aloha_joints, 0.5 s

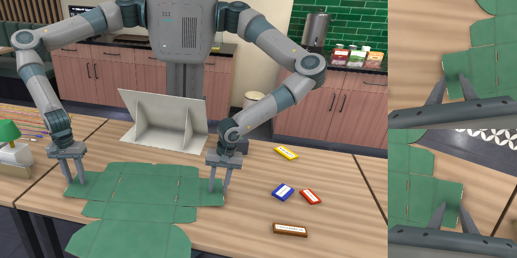R joints 72 49 -112 90 79 -52 44, 563 -337 23, -1 8 -100, 5 -100 -8, 41. L joints 72 39 -113 99 68 -55 72, 533 214 24, 1 -8 -100, 5 -100 8, 42. Torso joints 894. Base. Camera 1335 181 724, -87 -7 -48, -11 99 4
[1.249, 0.689, -1.973, 1.737, 1.195, -0.962, 1.252, 0.33, 1.254, 0.847, -1.952, 1.577, 1.377, -0.911, 0.759, 0.32, 0.894, 0.000, 0.000, 0.000]

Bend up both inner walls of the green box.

[1.315, 0.667, -1.940, 1.818, 1.235, -1.035, 1.312, 0.32, 1.337, 0.846, -1.948, 1.688, 1.392, -0.981, 0.844, 0.31, 0.894, 0.000, 0.000, 0.000]
